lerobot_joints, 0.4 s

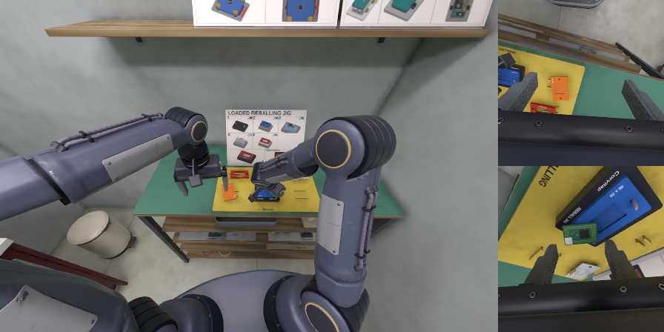R joints -28 35 -14 114 -62 44 118, 468 -199 71, 29 -39 -87, 80 60 0, 60. L joints -34 15 1 97 -17 80 40, 370 72 266, 0 0 -100, 0 100 0, 110. Torso joints 510. Base. Camera 52 -12 685, 68 -11 -72, -15 -99 0
{"right_j1.pos": -27.9, "right_j2.pos": 35.5, "right_j3.pos": -14.4, "right_j4.pos": 114.0, "right_j5.pos": -62.3, "right_j6.pos": 43.9, "right_j7.pos": 117.9, "right_grip.pos": 55, "left_j1.pos": -34.2, "left_j2.pos": 14.9, "left_j3.pos": 0.6, "left_j4.pos": 97.4, "left_j5.pos": -16.8, "left_j6.pos": 79.9, "left_j7.pos": 39.6, "left_grip.pos": 100, "t1.pos": 510.0, "forward.pos": 0.0, "left.pos": 0.0, "turn_left.pos": 0.0}

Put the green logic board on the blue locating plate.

{"right_j1.pos": -26.8, "right_j2.pos": 37.5, "right_j3.pos": -15.5, "right_j4.pos": 113.7, "right_j5.pos": -64.2, "right_j6.pos": 41.4, "right_j7.pos": 118.9, "right_grip.pos": 55, "left_j1.pos": -34.2, "left_j2.pos": 14.9, "left_j3.pos": 0.6, "left_j4.pos": 97.4, "left_j5.pos": -16.8, "left_j6.pos": 79.9, "left_j7.pos": 39.6, "left_grip.pos": 100, "t1.pos": 510.1, "forward.pos": 0.1, "left.pos": 0.0, "turn_left.pos": 0.0}
